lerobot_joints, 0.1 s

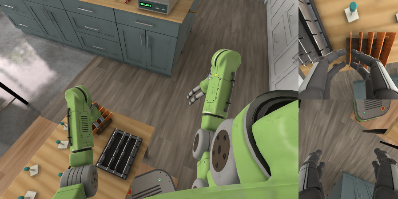R joints 36 -28 83 60 116 153 1, 384 -414 973, 0 0 -100, 19 98 0, 126, tips 18 -74 147, 18 74 147, -18 74 147, -18 -74 147. L joints -8 -1 31 78 127 139 -11, 490 141 860, -1 0 -100, 83 57 -1, 10, tips 19 13 147, 18 -13 147, -18 -13 147, -18 13 146. Torso joints 759. Base. Camera 98 -23 1592, 51 -17 -84, -32 -95 0
{"right_j1.pos": 35.7, "right_j2.pos": -27.9, "right_j3.pos": 83.0, "right_j4.pos": 59.7, "right_j5.pos": 115.8, "right_j6.pos": 153.1, "right_j7.pos": 1.0, "right_grip.pos": 100, "right_thumb_x.pos": 18.5, "right_thumb_y.pos": -73.8, "right_thumb_z.pos": 146.7, "right_index_x.pos": 18.4, "right_index_y.pos": 73.7, "right_index_z.pos": 146.7, "right_middle_x.pos": -18.4, "right_middle_y.pos": 73.7, "right_middle_z.pos": 146.7, "right_ring_x.pos": -18.4, "right_ring_y.pos": -73.7, "right_ring_z.pos": 146.7, "left_j1.pos": -7.7, "left_j2.pos": -0.8, "left_j3.pos": 30.7, "left_j4.pos": 78.5, "left_j5.pos": 126.8, "left_j6.pos": 139.3, "left_j7.pos": -11.2, "left_grip.pos": 8, "left_thumb_x.pos": 18.6, "left_thumb_y.pos": 13.0, "left_thumb_z.pos": 147.0, "left_index_x.pos": 18.4, "left_index_y.pos": -13.3, "left_index_z.pos": 146.9, "left_middle_x.pos": -18.4, "left_middle_y.pos": -13.4, "left_middle_z.pos": 146.9, "left_ring_x.pos": -18.4, "left_ring_y.pos": 13.1, "left_ring_z.pos": 146.4, "t1.pos": 759.4, "forward.pos": 0.0, "left.pos": 0.0, "turn_left.pos": 0.0}

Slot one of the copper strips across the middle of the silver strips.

{"right_j1.pos": 35.7, "right_j2.pos": -28.0, "right_j3.pos": 83.0, "right_j4.pos": 59.7, "right_j5.pos": 115.8, "right_j6.pos": 153.1, "right_j7.pos": 0.9, "right_grip.pos": 100, "right_thumb_x.pos": 18.5, "right_thumb_y.pos": -73.8, "right_thumb_z.pos": 146.7, "right_index_x.pos": 18.4, "right_index_y.pos": 73.6, "right_index_z.pos": 146.7, "right_middle_x.pos": -18.4, "right_middle_y.pos": 73.6, "right_middle_z.pos": 146.7, "right_ring_x.pos": -18.4, "right_ring_y.pos": -73.6, "right_ring_z.pos": 146.7, "left_j1.pos": -6.4, "left_j2.pos": 0.3, "left_j3.pos": 27.7, "left_j4.pos": 78.1, "left_j5.pos": 129.9, "left_j6.pos": 134.9, "left_j7.pos": -8.9, "left_grip.pos": 8, "left_thumb_x.pos": 18.6, "left_thumb_y.pos": 13.0, "left_thumb_z.pos": 147.0, "left_index_x.pos": 18.4, "left_index_y.pos": -13.2, "left_index_z.pos": 147.0, "left_middle_x.pos": -18.4, "left_middle_y.pos": -13.5, "left_middle_z.pos": 146.9, "left_ring_x.pos": -18.4, "left_ring_y.pos": 12.4, "left_ring_z.pos": 146.4, "t1.pos": 759.4, "forward.pos": 0.1, "left.pos": 0.1, "turn_left.pos": 0.0}
